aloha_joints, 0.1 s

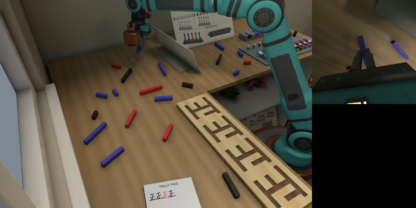R joints -15 27 71 0 81 -98, 898 227 86, 0 0 -100, -92 -40 0, 13. Base. Camera 92 987 644, 51 -56 -66, -74 -67 -1
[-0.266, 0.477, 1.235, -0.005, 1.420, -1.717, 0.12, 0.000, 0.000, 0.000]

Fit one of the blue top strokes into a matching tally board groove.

[-0.314, 0.373, 1.384, 0.002, 1.380, -1.784, 0.00, 0.000, 0.000, 0.000]
